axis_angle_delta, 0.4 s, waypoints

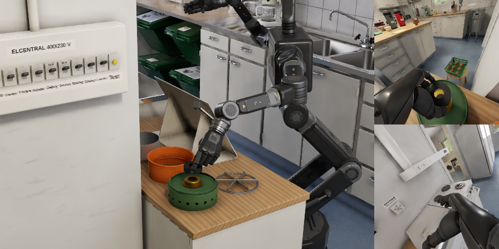R 449 -345 1264, 60 73 -33, 78 -62 5, 96, tips 15 -12 123, 21 106 124, 4 106 125, -13 107 122, -28 104 102. L 431 802 930, 45 -5 -89, -10 -100 0, 40, tips 15 -9 124, 15 -83 125, 6 -45 62, -10 -43 56, -22 -42 51. Base. Camera 416 2568 1782, 2 -93 -37, -100 -3 1

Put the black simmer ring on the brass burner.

right position: 0.0 0.0 0.0; rotation: 0.98 0.01 -0.18 0.1
left position: -0.1 0.2 -2.5; rotation: 0.70 -0.23 0.67 0.2; gripper: 2.4; thumb: 0.0 -1.3 -0.1; index: 0.1 1.4 -0.1; middle: 0.0 0.0 0.0; ring: 0.0 0.0 0.0; little: 0.0 0.0 0.0
base: 0.0 0.0 0.0
